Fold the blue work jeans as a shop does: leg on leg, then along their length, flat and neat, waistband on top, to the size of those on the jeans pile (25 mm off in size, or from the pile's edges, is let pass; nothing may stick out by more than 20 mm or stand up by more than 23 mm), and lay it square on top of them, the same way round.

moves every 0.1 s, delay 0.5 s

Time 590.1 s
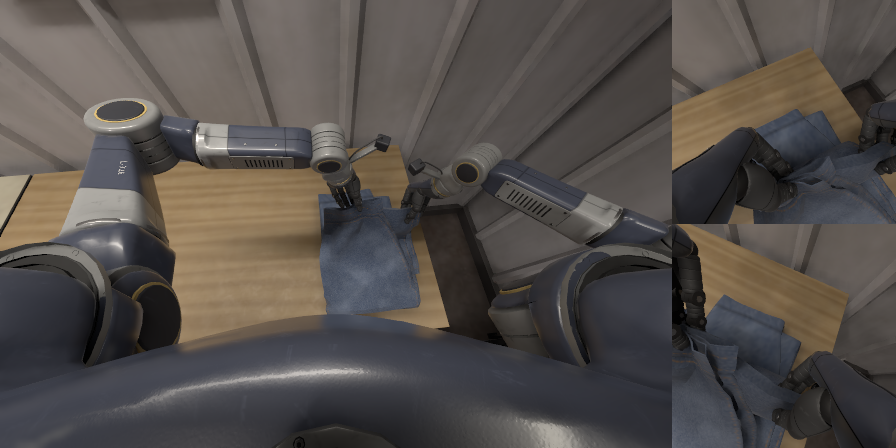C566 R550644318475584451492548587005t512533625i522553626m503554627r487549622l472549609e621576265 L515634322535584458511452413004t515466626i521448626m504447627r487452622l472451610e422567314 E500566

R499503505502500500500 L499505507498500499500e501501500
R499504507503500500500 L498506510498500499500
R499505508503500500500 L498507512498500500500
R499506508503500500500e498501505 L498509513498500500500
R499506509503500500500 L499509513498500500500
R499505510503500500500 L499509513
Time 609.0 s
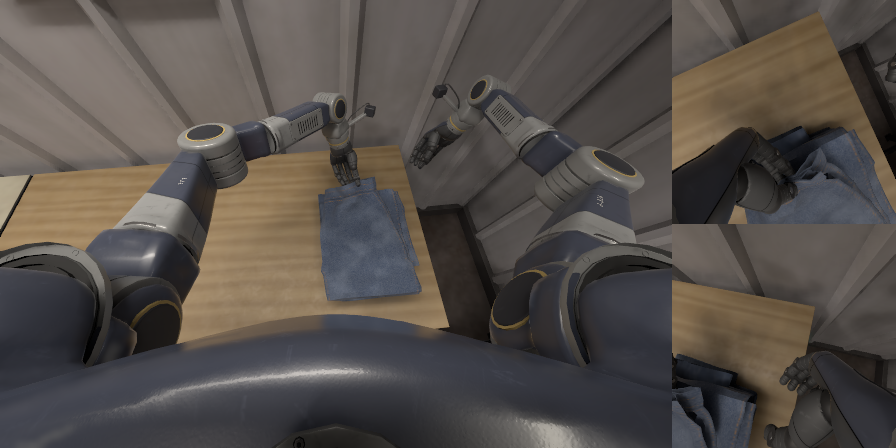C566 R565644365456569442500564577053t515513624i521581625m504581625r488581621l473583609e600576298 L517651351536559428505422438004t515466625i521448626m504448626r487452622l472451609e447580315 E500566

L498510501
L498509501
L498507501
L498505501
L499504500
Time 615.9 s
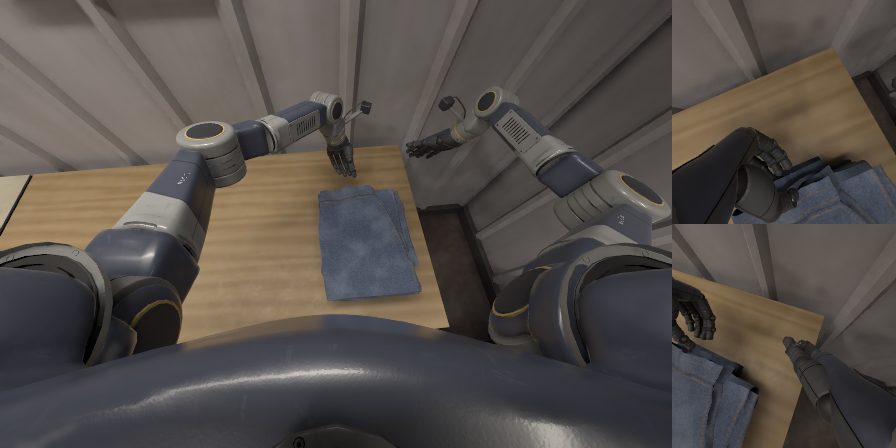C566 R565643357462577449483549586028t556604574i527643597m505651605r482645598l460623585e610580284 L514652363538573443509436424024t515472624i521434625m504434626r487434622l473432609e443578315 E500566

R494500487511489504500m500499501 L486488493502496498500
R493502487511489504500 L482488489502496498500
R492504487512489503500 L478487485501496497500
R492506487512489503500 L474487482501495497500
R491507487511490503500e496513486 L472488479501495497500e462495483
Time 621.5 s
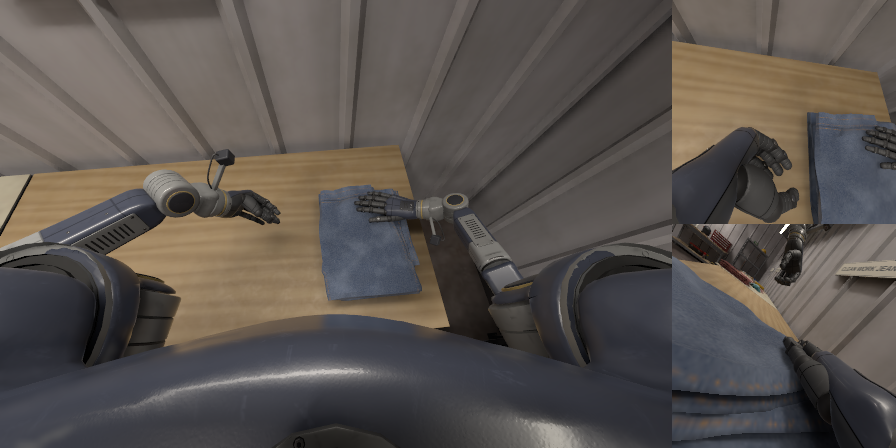C566 R538676330457590510413455520030t556604574i527643597m505653602r482645598l460623585e593618252 L460634313573565477528442423024t515472624i521434625m504434626r487434622l473432609e375572248 E500566

R500506500i500499501
R500506500
R501507499
R501508499i500498503
R500498499500500499500m499500500
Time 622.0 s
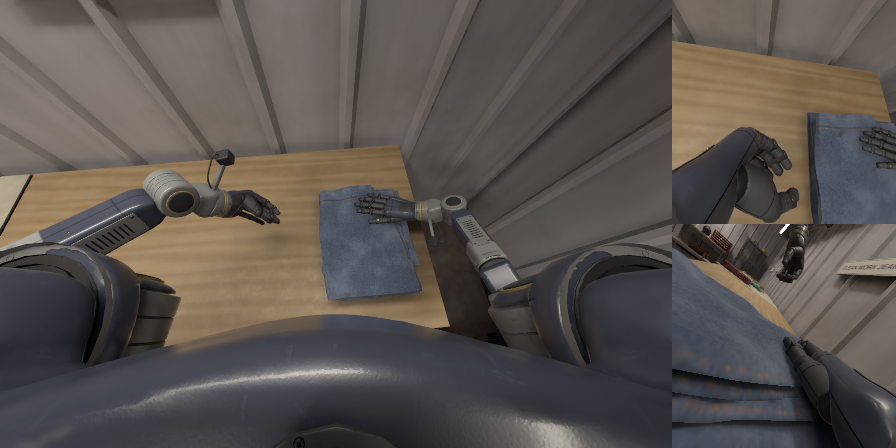C566 R538679330456589510413455520030t555604574i527644596m505653602r482645598l460623585e592618253 L460634313573565477528442423024t515472624i521434625m504434626r487434622l473432609e375572248 E500566

Rl500499501
Rt501499501i501497503m499499501
Ri501498503m500499500
hold
hold
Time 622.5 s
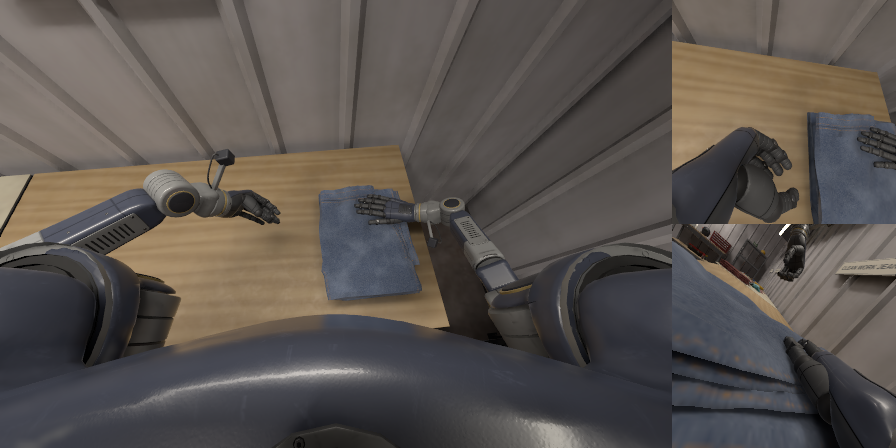C566 R538681330455589510413454520030t555604574i526645595m505654601r483645597l460624584e591619253 L460634313573565477528442423024t515472624i521434625m504434626r487434622l473432609e375573249 E500566

Ri500499501l500499501
R501501500m500500501
R501497499i501500500
R501492499500500498500
R501485499i501500499
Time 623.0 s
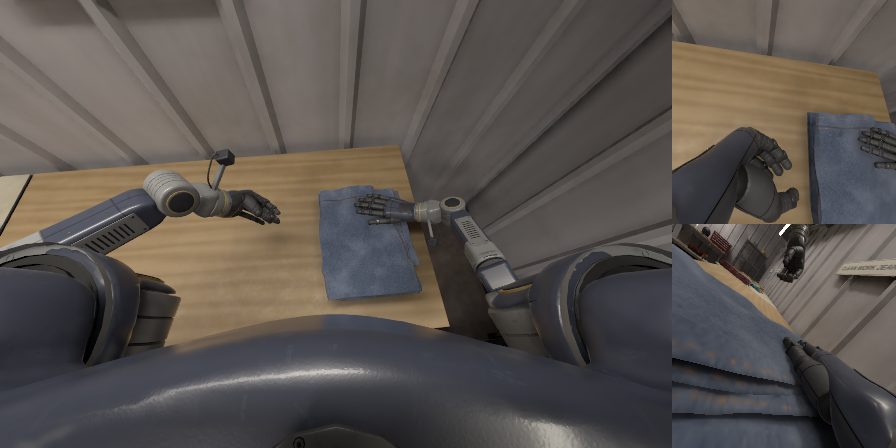C566 R538680330455589510413454520030t556604575i527644597m504653601r482645597l460623585e591619253 L460634313573565477528442423024t515472624i521434625m504434626r487434622l473432609e375572248 E500566

R502478499499500498500i500500499
R509479498499499499500i500501498l500501500
R518484496500498500500i499502497e513491500
R525490494500497500500
R528495492500496500500
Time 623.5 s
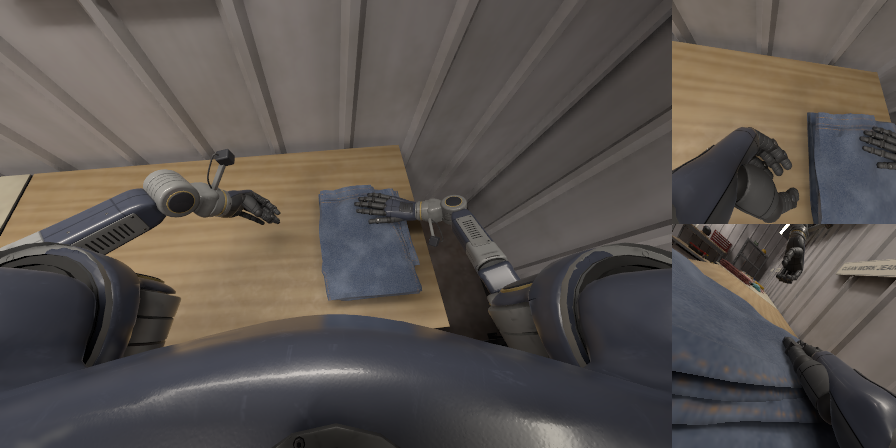C566 R538676330457590510413456520030t556603575i527643597m504653602r482645598l460622586e592618252 L460634313573565477528442423024t515472624i521434625m504434626r487434622l473432609e375572248 E500566

R530498492500496500500
R530499491500496500500
R529499491500496500500
R529499491500496500500e511490503
R529500490500496500500e512489504
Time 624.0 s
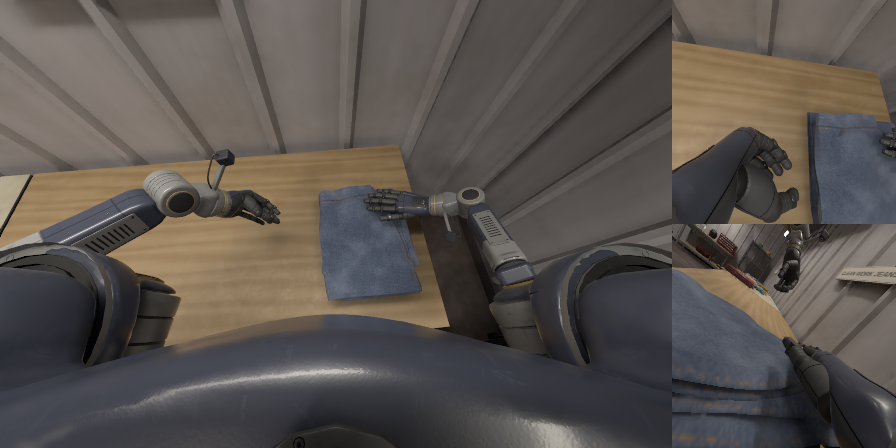C566 R548669328457590508411457516029t556603575i526641600m504653602r482645598l460623585e598614250 L460634313573565477528442423024t515472624i521434625m504434626r487434622l473432609e375572248 E500566

R530500490500496500500
R529501490499496500500
R528503490499496499500
R528504490500496499500
R528506490500496500500
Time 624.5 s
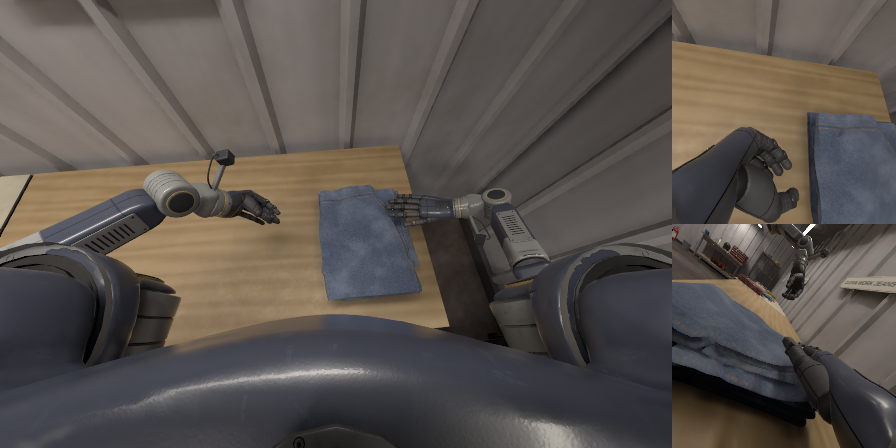C566 R565669323457590505410456509029t556603575i526641600m504653602r482645598l460623585e603610251 L460634313573565477528442423024t515472624i521434625m504434626r487434622l473432609e375572248 E500566

R528507490500496500500
R527508489500496499500
R527509490500497499500
R527511490500497500500
R523514492
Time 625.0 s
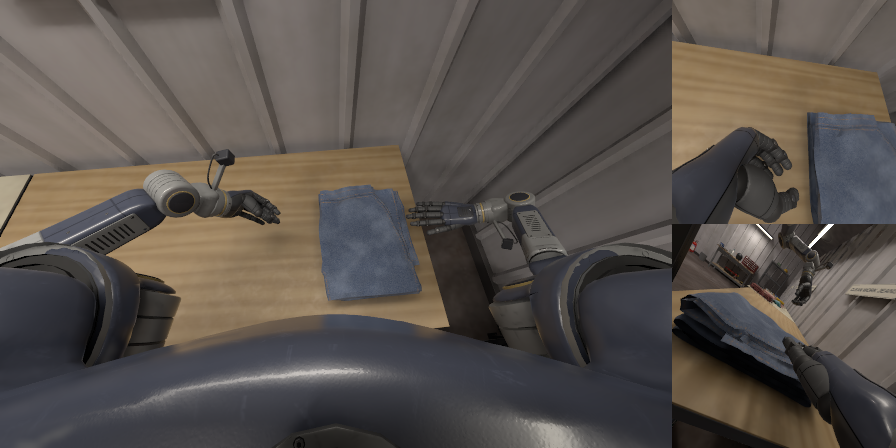C566 R582671317456590501410456502029t556603575i526641600m504653602r482645598l460623585e606606255 L460634313573565477528442423024t515472624i521434625m504434626r487434622l473432609e375572248 E500566

R517516495
R510514496
R505509497
hold
R500501499
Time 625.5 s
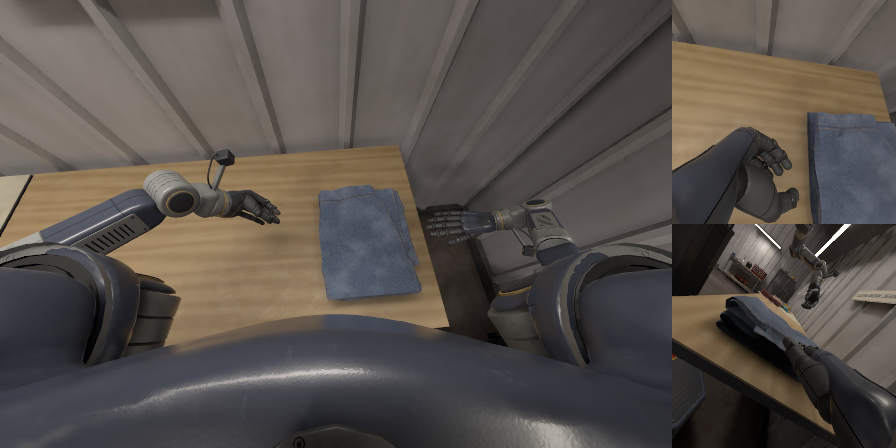C566 R595677313456590499410456498029t556603575i526641600m504653602r482645598l460623585e606603265 L459634313572565477528442423024t515472624i521434625m504434626r487434622l473432609e374572248 E500566

R500500499500500499500
hold
hold
R498494500
R496487501500501500500
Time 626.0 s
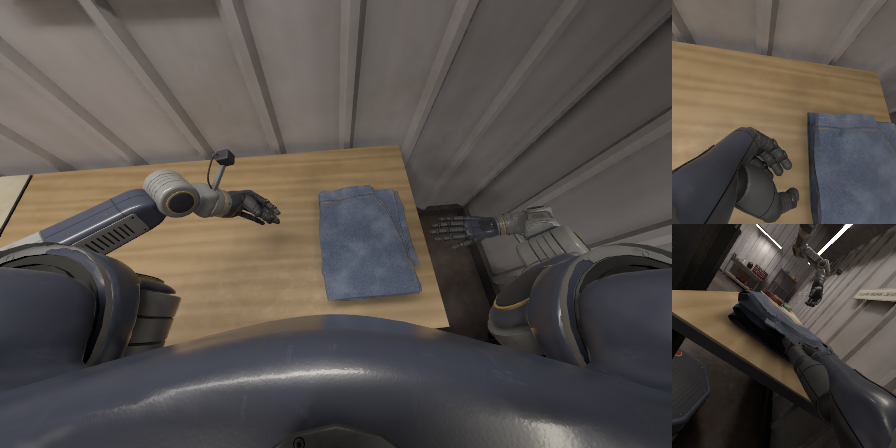C566 R598681312456590499410456498029t556603575i526641600m504653602r482645598l460623585e602602275 L460634313572565477528442423024t515472624i521434625m504434626r487434622l473432609e375572248 E500566

R490481502500503501500e515500467
R484478504500503502500e511500470
R478479507500502502500
R472482509500502502500
R468486511498502503500
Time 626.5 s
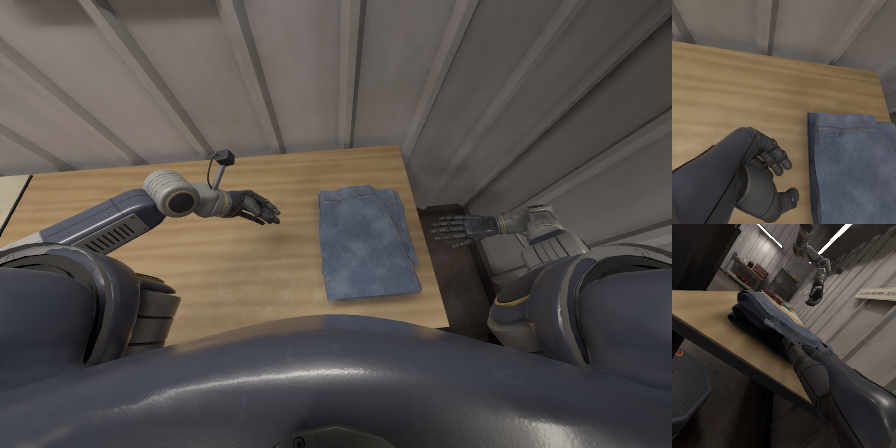C566 R598679312457590499410457498029t556603575i526641600m504653602r482645598l460623585e605602268 L460634313572565477528442423024t515472624i521434625m504434626r487434622l473432609e375572248 E500566

R467489511497502503500
R467492511497501503500e495505502
R467494511496501503500e495504505
R466495510496500502500e494505507
R466496509496500502500e493505508
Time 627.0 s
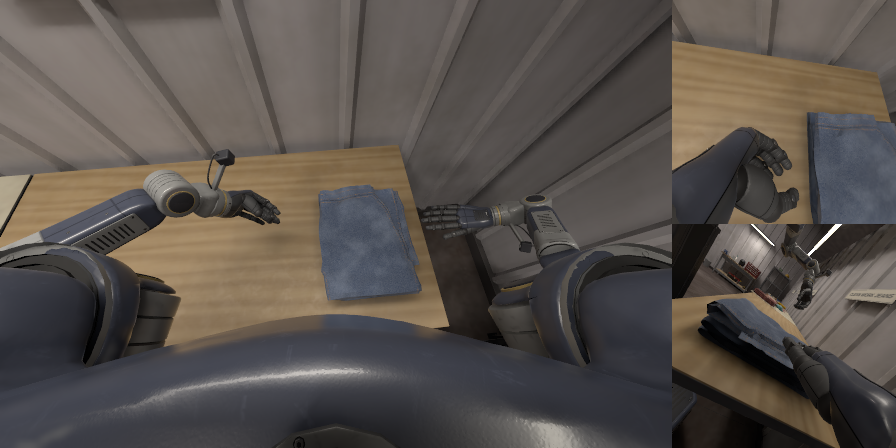C566 R585669317454589500411454503029t556603575i526641600m504653602r482645598l460623585e607604257 L460634313572565477528442423024t515472624i521434625m504434626r487434622l473432609e375572248 E500566

R465496509495501502500e492505509
R465497509495501502500e492505510
R465499507495500502500e491505510
R465500505495500503500e490506510
R465501505496500503500e489506510
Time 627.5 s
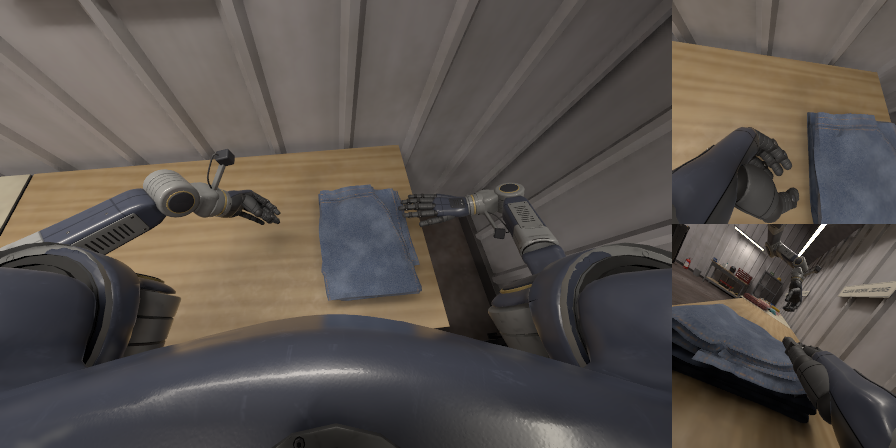C566 R564665324450586492413451509029t556603575i526641600m504653602r482645598l460623585e604607259 L460634313572565477528442423024t515472624i521434625m504434626r487434622l473432609e375572248 E500566

R465502504496500502500e488505510
R468503502495500502500e488505510
R472504501496501502500e490504509
R479504500497501501500e492504506
R486503499498500501500
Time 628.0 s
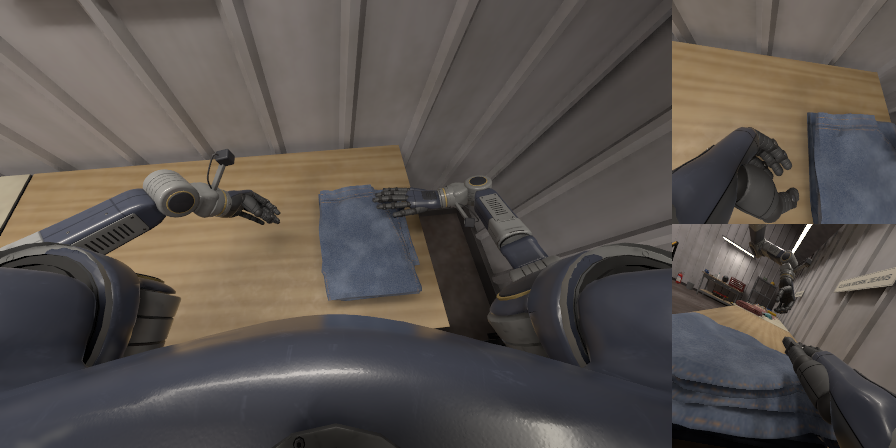C566 R546665327447583485415448513029t556603575i526641600m504653602r482645598l460623585e599610265 L460634313572565477528442423024t515472624i521434625m504434626r487434622l473432609e375572248 E500566

R493502499
R498500499500500500500
hold
hold
hold
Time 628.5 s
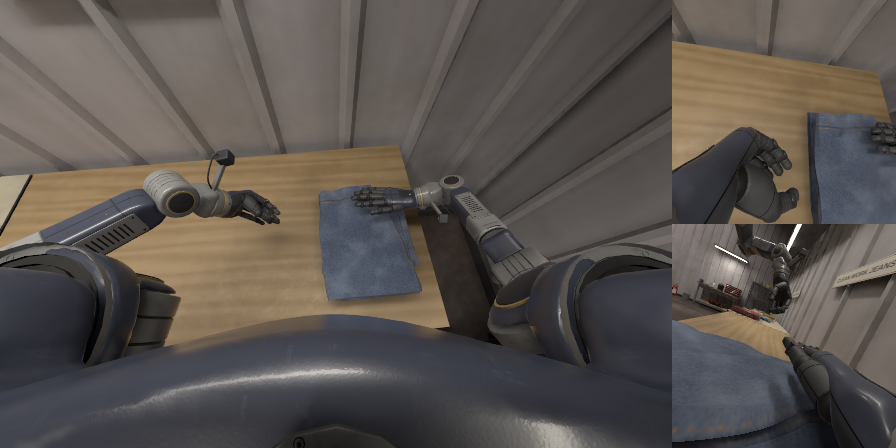C566 R532667328445580478417447518029t556603575i526641600m504653602r482645598l460623585e594612269 L460634313573565477528442423024t515472624i521434625m504434626r487434622l473432609e375572248 E500566

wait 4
R501501499
R501503499
R500504499
R500505499
R500505499
R500505499
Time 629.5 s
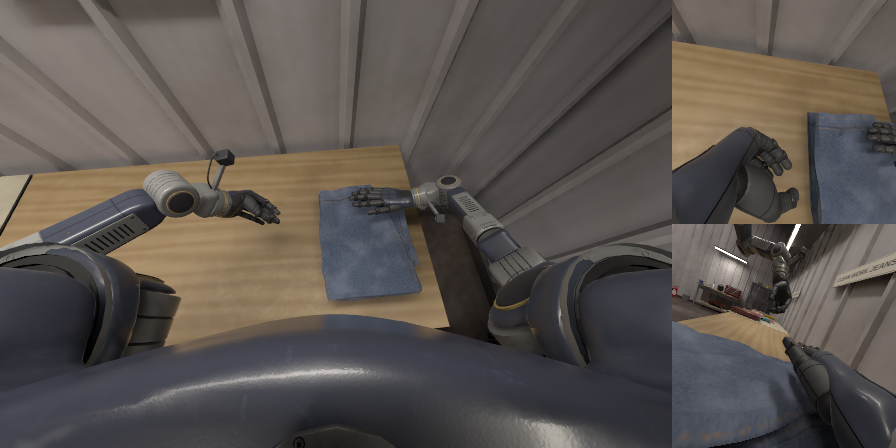C566 R532668328445580478417447518029t556603575i526641600m504653602r482645598l460623585e594613269 L460634313573565477528442423024t515472624i521434625m504434626r487434622l473432609e375572248 E500566

R501505499
R501505499
R500505499
R500505499
R501505499
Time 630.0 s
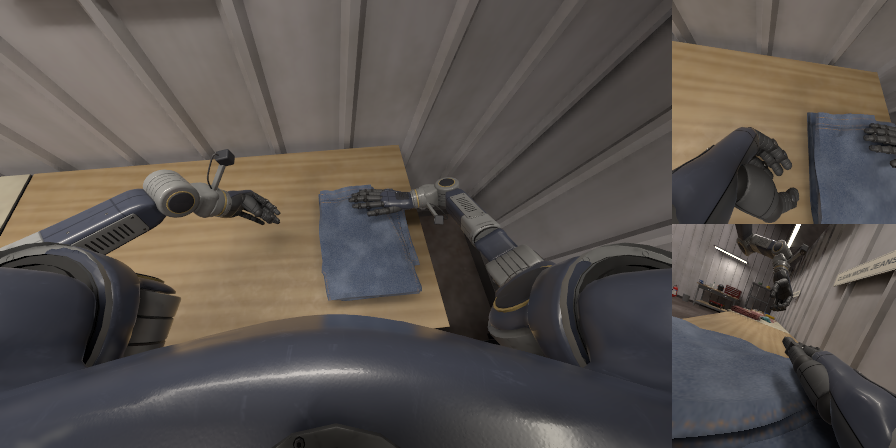C566 R531671328445580478417447518029t556603575i526641600m504653602r482645598l460623585e593613270 L460634313573565477528442423024t515472624i521434625m504434626r487434622l473432609e375572248 E500566

R501505499
R500505499
R500505499
R500505499
R500503499
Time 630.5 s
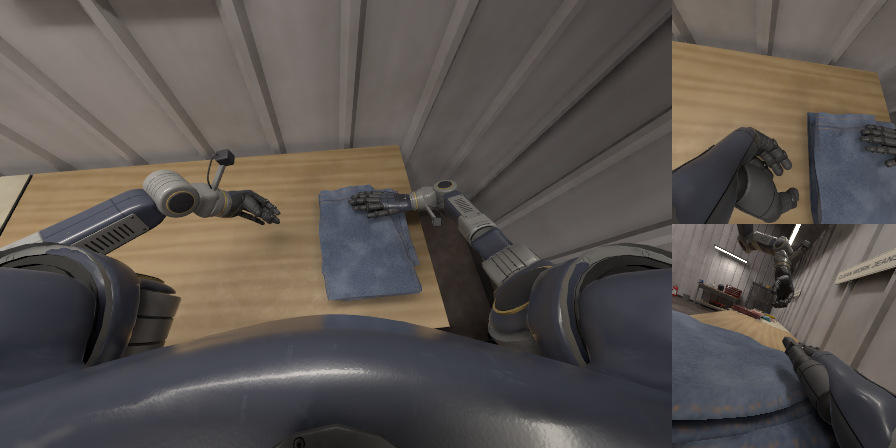C566 R532674328445580478417447518029t556603575i526641600m504653602r482645598l460623585e591613271 L460634313573565477528442423024t515472624i521434625m504434626r487434622l473432609e375572248 E500566

R501501499
Rl500500499
hold
R500500499500501501500
hold
